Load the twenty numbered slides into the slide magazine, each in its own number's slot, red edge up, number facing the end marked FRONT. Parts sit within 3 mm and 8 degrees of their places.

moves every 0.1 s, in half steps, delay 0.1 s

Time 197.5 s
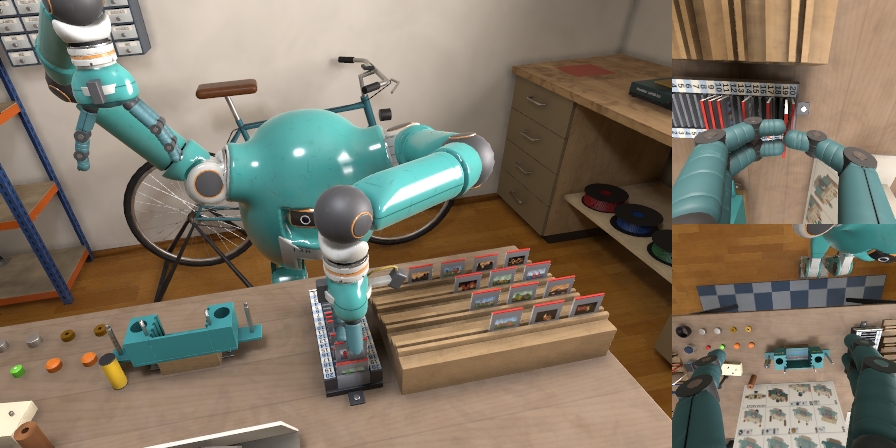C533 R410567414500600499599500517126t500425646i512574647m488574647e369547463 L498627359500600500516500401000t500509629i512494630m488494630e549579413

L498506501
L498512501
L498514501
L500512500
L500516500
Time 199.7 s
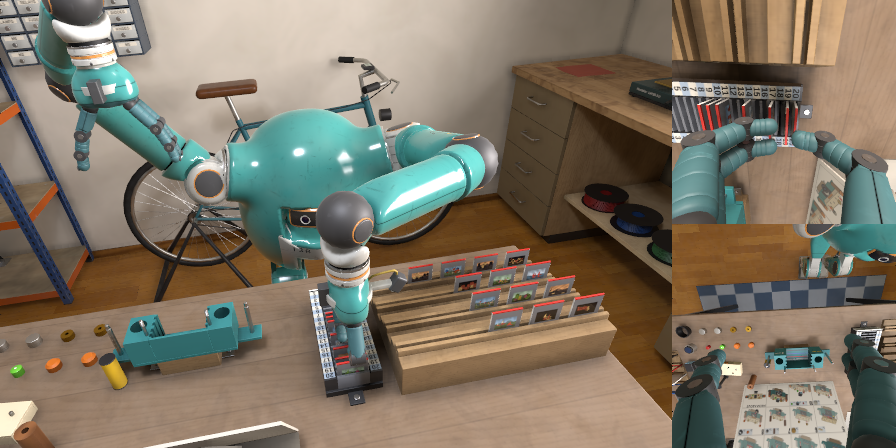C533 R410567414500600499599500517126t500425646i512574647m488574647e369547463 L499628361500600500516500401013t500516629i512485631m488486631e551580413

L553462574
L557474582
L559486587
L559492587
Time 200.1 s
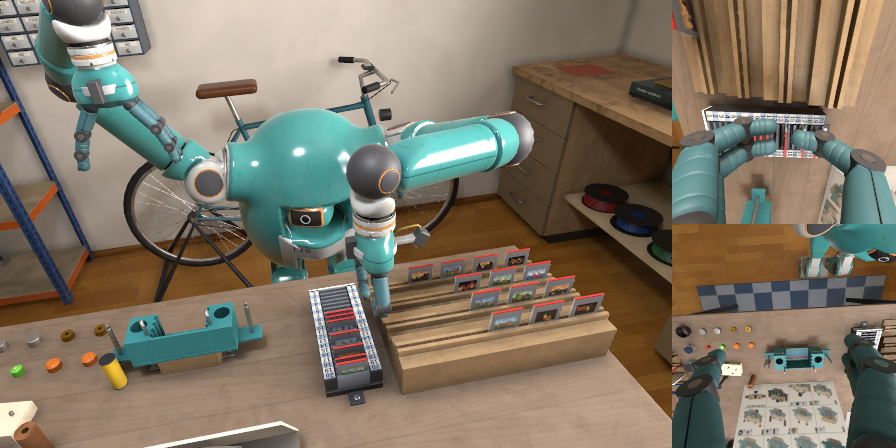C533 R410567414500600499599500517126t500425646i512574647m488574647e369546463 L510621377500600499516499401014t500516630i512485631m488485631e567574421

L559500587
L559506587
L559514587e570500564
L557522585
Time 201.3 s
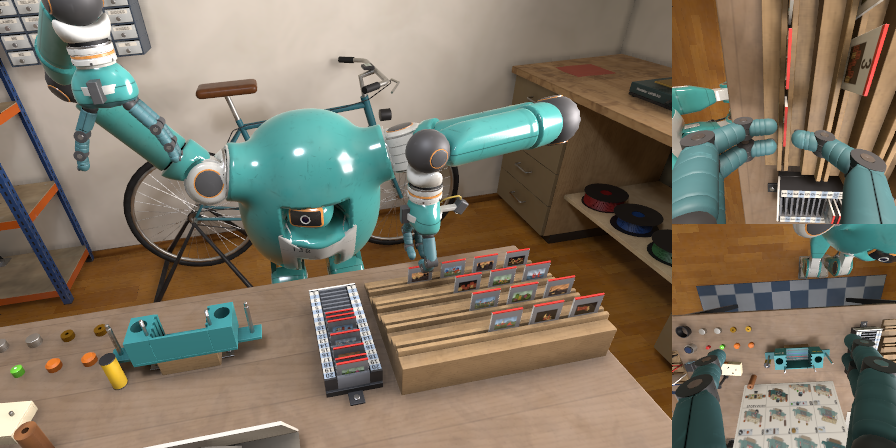C533 R410567414500600499599500517126t500425646i512574647m488574647e369546463 L533632412500600500516500401014t500516630i512485631m488485631e599577448

hold
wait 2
L502512499t500495500i500505500m500505500
L502524499
L502522499t500495500i500505500m500505500
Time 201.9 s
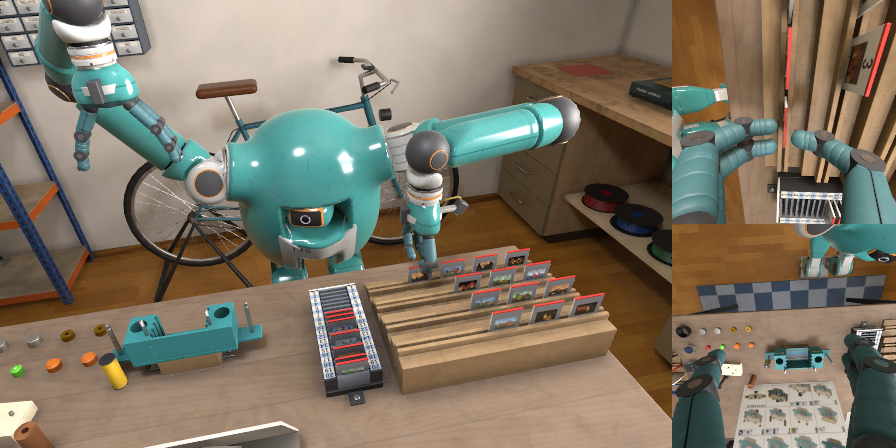C533 R410567414500600499599500517126t500425646i512574647m488574647e369546463 L533633412500600500516500401012t500515630i512486631m488486631e599578448

L499510498t500496500i500505500m500505500
Lt500496500i500505500m500505500
Lt500496500i500505500m500505500
Lt500497497i500503498m500503498
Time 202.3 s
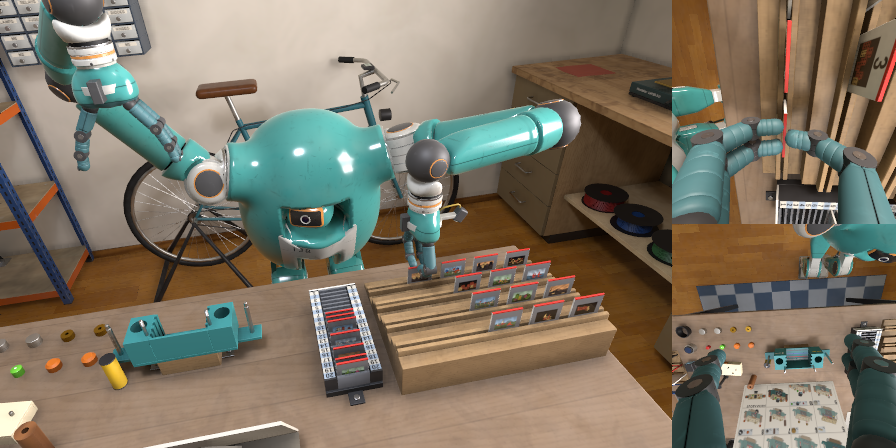C533 R410567414500600499599500517126t500425646i512574647m488574647e369546463 L533636412500600500516500401000t500509630i512492631m488493631e599579447

Lt500493494i500506496m500506496
L500486500t500490491i500508493m500508493
L498470501i500508495
L489454496t500489493i500509495m500509495
L472446492e474470482
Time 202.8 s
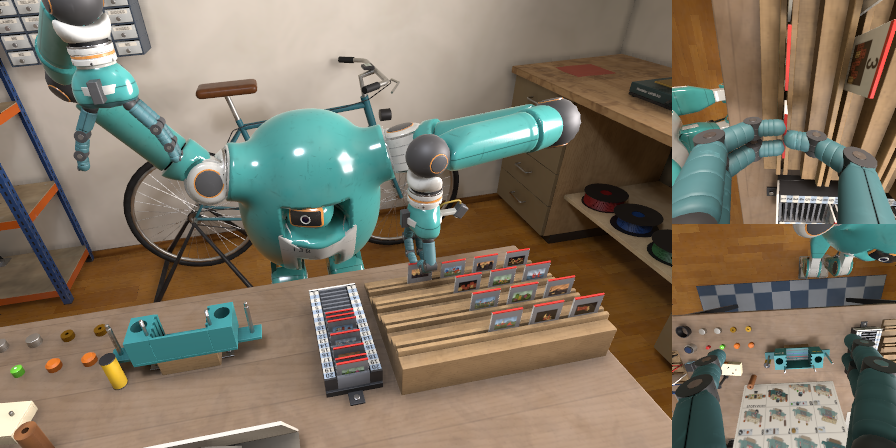C533 R410567414500600499599500517126t500425646i512574647m488574647e369546463 L533633412500600500516500401000t500508628i512493630m488493630e599578447

L442450484
L415458478
L400470475
L396480474
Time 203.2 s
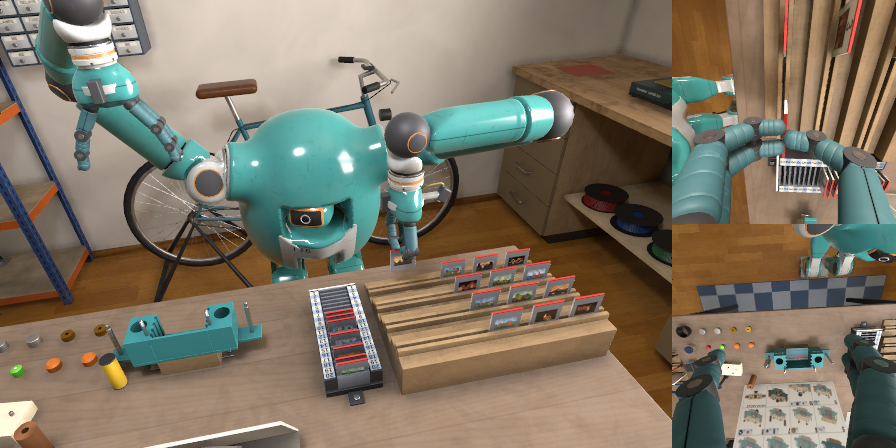C533 R410567414500600499599500517126t500425646i512574647m488574647e369546463 L522622409500600500516500401000t500508629i512493630m488493630e590571439

L394490472500500500500e404480440
L398498474e407484450
L416510479e422494461
L440520485
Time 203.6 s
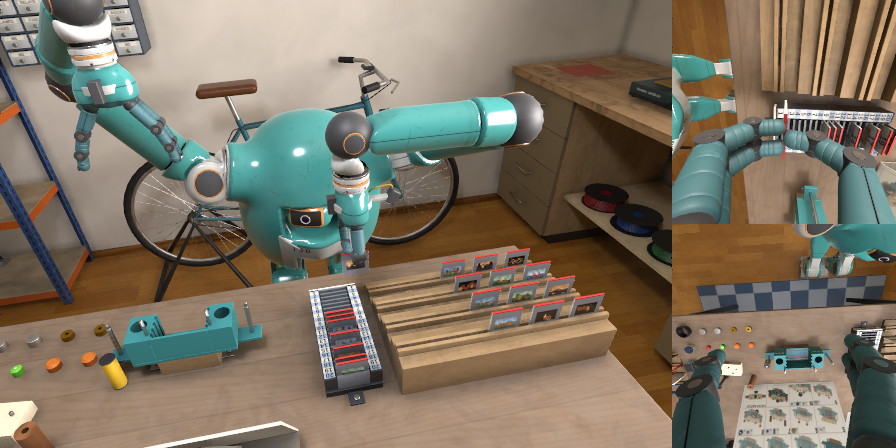C533 R410567414500600499599500517126t500425646i512574647m488574647e369546463 L499620403501600500516500401000t500508629i512493630m488493630e569567425

L469528492
L492530497
L500522500
L502512499
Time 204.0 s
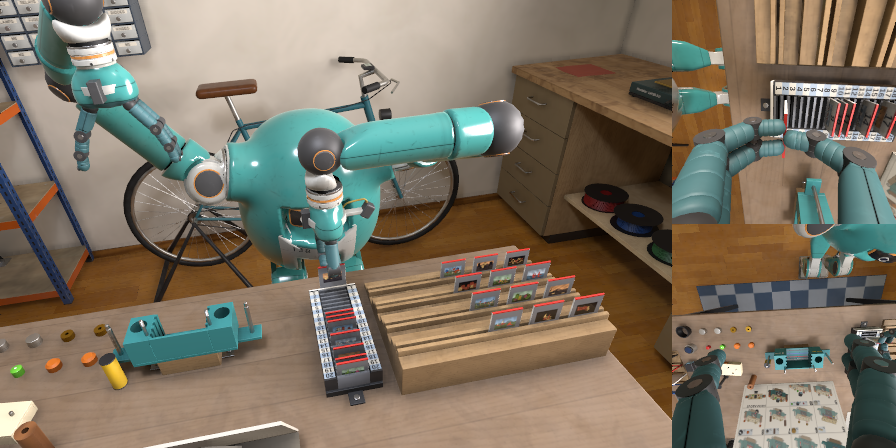C533 R410567414500600499599500517126t500425646i512574647m488574647e369546463 L490625401500600500516500401000t500508629i512493630m488493630e562569421

L500506500
hold
hold
hold
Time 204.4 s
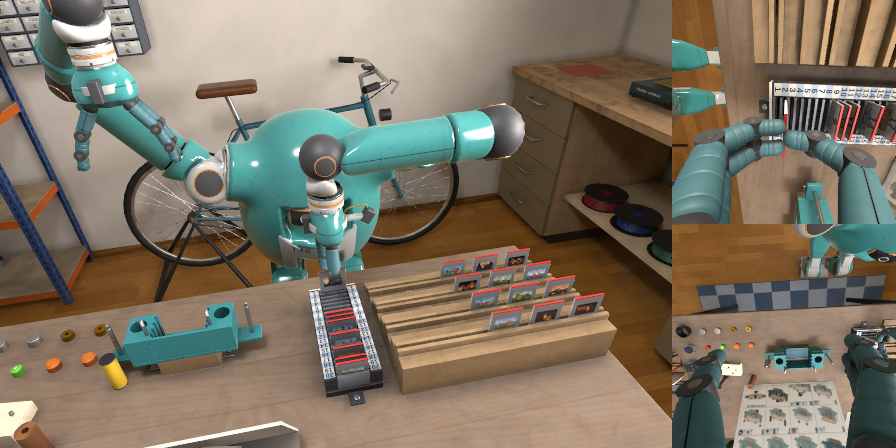C533 R410567414500600499599500517126t500425646i512574647m488574647e369546463 L490627401500600500516500401000t500508629i512493630m488493630e562570421

L501506502
L500512503
L498514501
L500514500
L502518499
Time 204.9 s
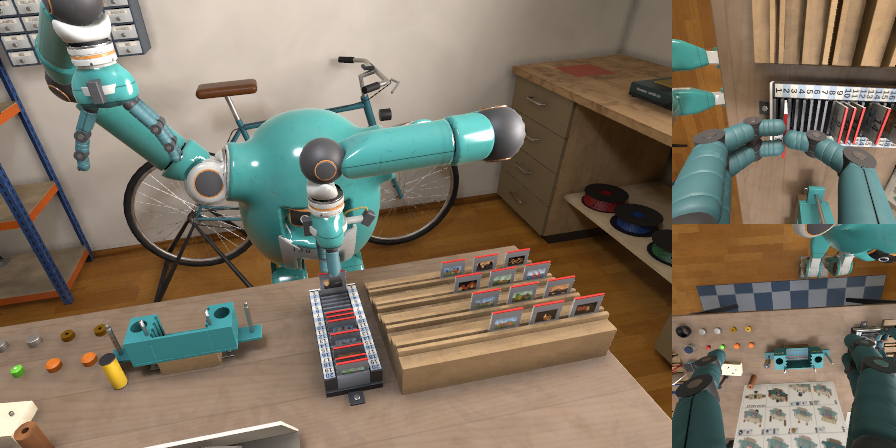C533 R410567414500600499599500517126t500425646i512574647m488574647e369546463 L490629401500600500516500401000t500508629i512493630m488493630e563571420

L502520499
L500522500
L500522500
L500516500
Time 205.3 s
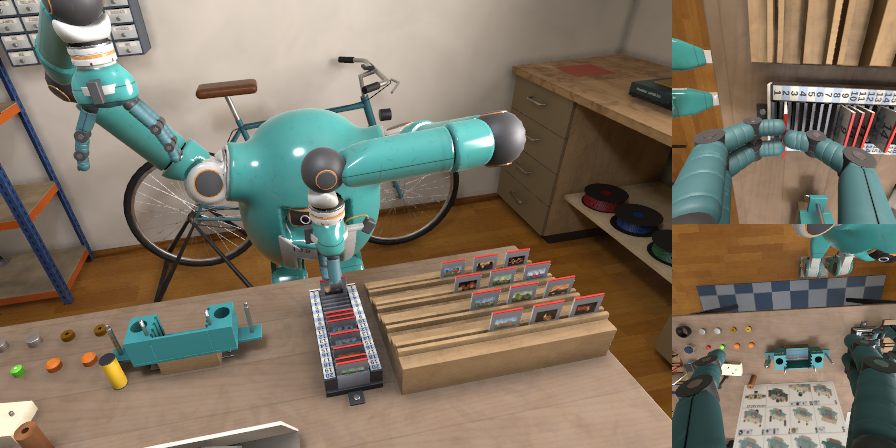C533 R410567414500600499599500517126t500425646i512574647m488574647e369546463 L490633401500600500516500401000t500508629i512493630m488493630e563573420

L500508500
L500504500
hold
hold
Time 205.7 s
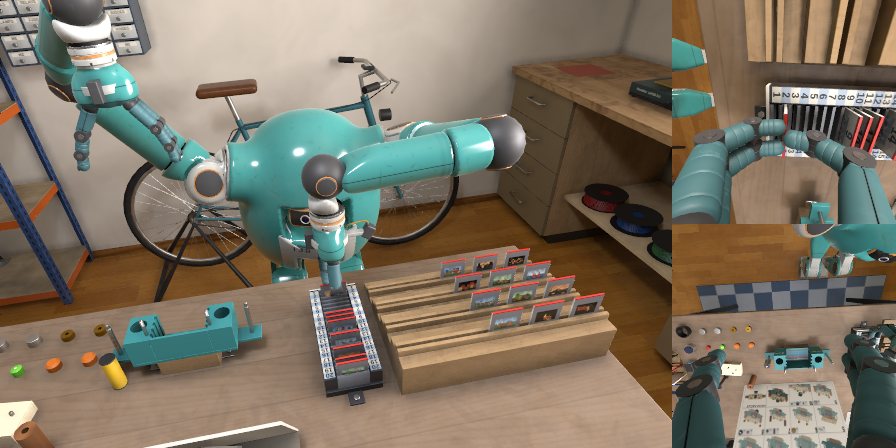C533 R410567414500600499599500517126t500425646i512574647m488574647e369546463 L490635401500600500516500401000t500508629i512493630m488493630e563574419

hold
Lt500495497i500505497m500505497
L500502500t500499500i500501500m500501500
Lt500502500i500499500m500499500
Lt500503500i500497500m500497500
L500498500t500504499i500496499m500496499
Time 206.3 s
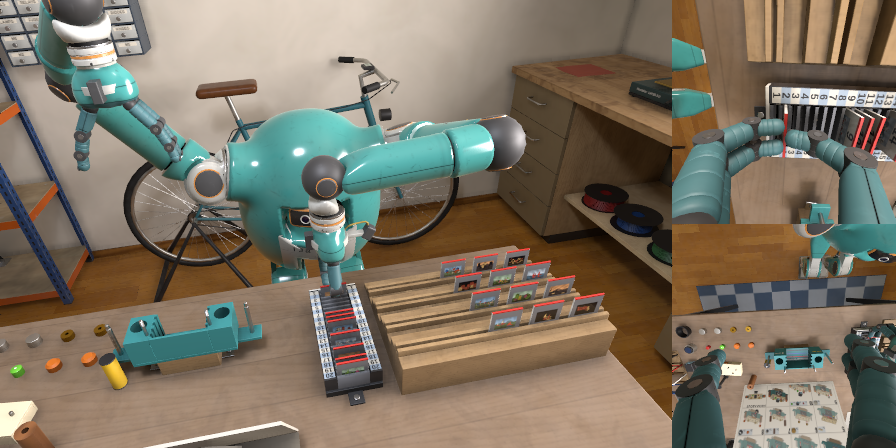C533 R410567414500600499599500517126t500425646i512574647m488574647e369546463 L490636401500600500516500401001t500510629i512492631m488492631e563574419

L500492500t500506500i500494500m500493500
L502478499t500504500i500495500
L507462496
L526444488i500498500
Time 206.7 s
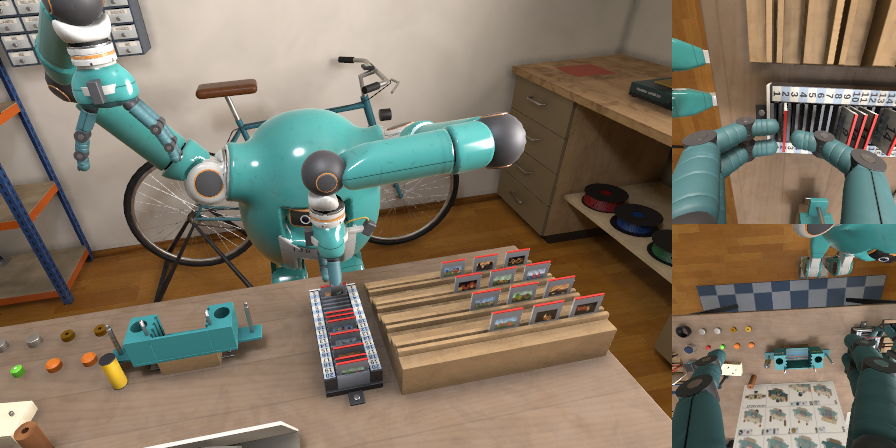C533 R410567414500600499599500517126t500425646i512574647m488574647e369546463 L491633401500600500516500401012t500515629i512486630m488486630e563573419

L546432477
L568438465
L581452459e547490531
L589464456e547496531
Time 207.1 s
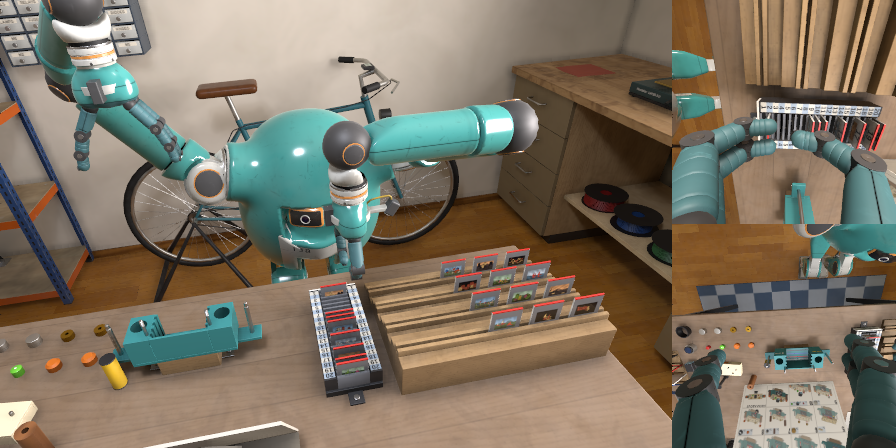C533 R410567414500600499599500517126t500425646i512574647m488574647e369546463 L502619395500600500516500401014t500516629i512485630m488485631e569570424

L592472453e545502528
L593480452
L593486452
L593492452
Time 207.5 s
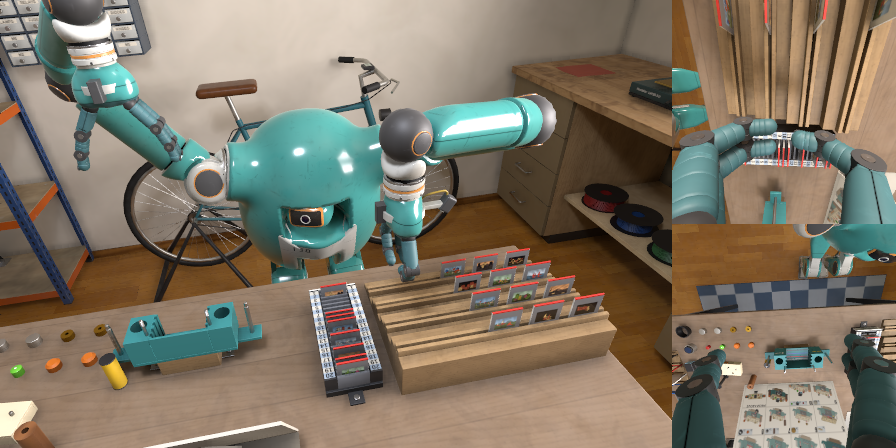C533 R410567414500600499599500517126t500425646i512574647m488574647e369546463 L523614385500600500516500401014t500516629i512485630m488485631e579570430

L595494451
L596500452
L594506453
L587512454497500500500
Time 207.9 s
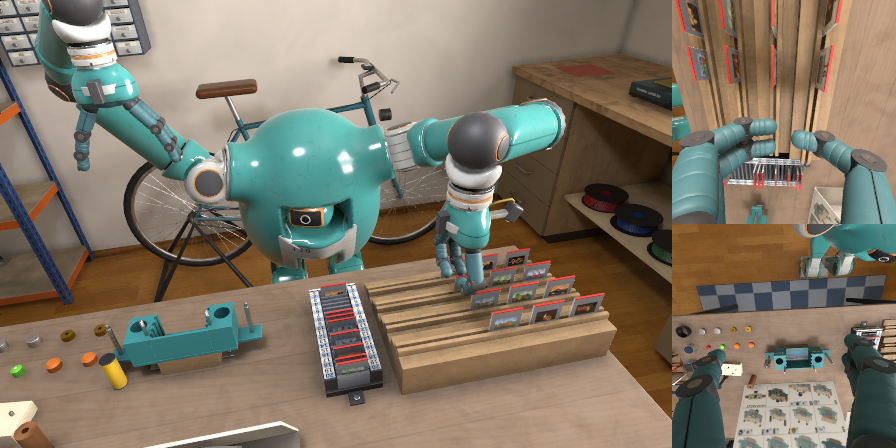C533 R410567414500600499599500517126t500425646i512574647m488574647e369546463 L544613375500600501516501401014t500516629i512485630m488485631e585573433

L577518461
L552522474
L525520486
L509514495
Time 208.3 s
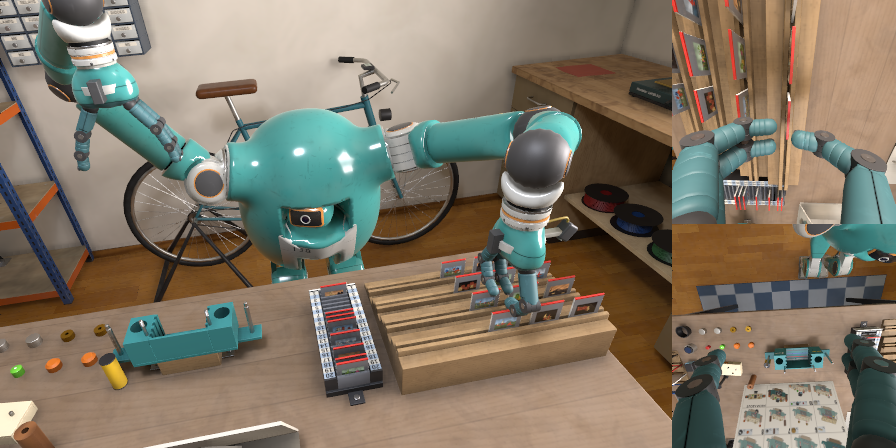C533 R410567414500600499599500517126t500425646i512574647m488574647e369546463 L558617368500600500516500401014t500516629i512485630m488485631e588577434

L502508499
L500504500
hold
L500502500
hold
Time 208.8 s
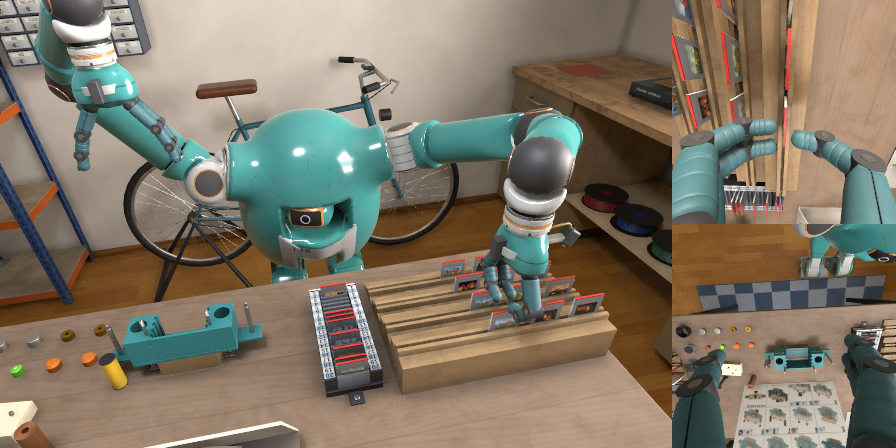C533 R410567414500600499599500517126t500425646i512574647m488574647e369546463 L559619368500600500516500401014t500516629i512485630m488485631e588578434

hold
hold
L497512500t500495500i500505500m500505500
L497524500
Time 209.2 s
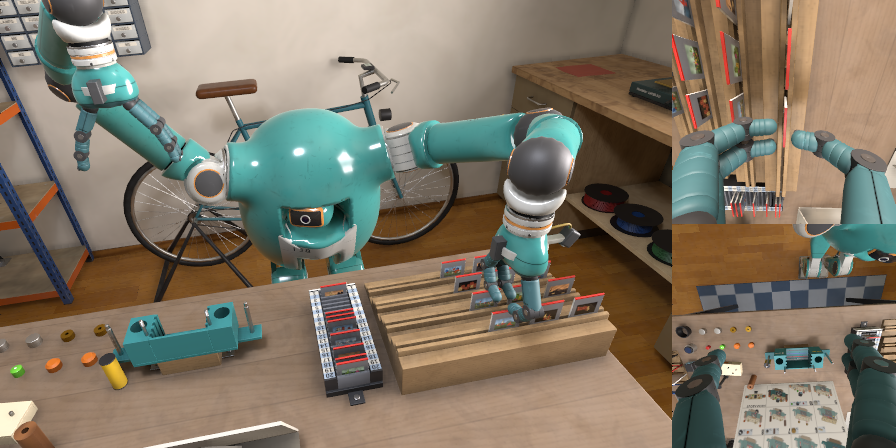C533 R410567414500600499599500517126t500425646i512574647m488574647e369546463 L559619368500600500516499401013t500516629i512485630m488485631e589578434

L500522500t500495500i500505500m500505500e504500505
L500510500t500497500i500505500m500505500e500498500
L500502500t500497500i500505500m500505500
Lt500497500i500505500m500505500
